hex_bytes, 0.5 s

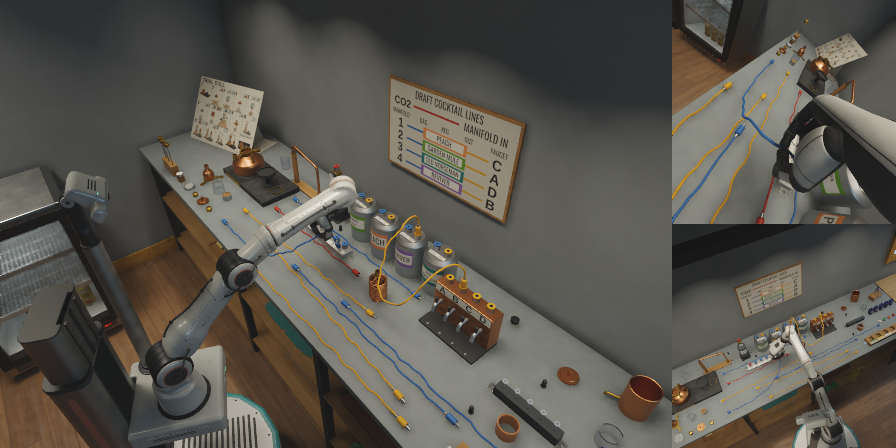R -121 1069 1319, 1 100 0, -60 0 80, 0, tips 25 53 155, 27 75 157, 9 64 89, -14 61 79, -31 59 72. Base. Camera 2029, -4 61 79, 100 6 0

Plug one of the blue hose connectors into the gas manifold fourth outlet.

8227F777A800800800FFF800800800800800800800800800800800800800800800800800800
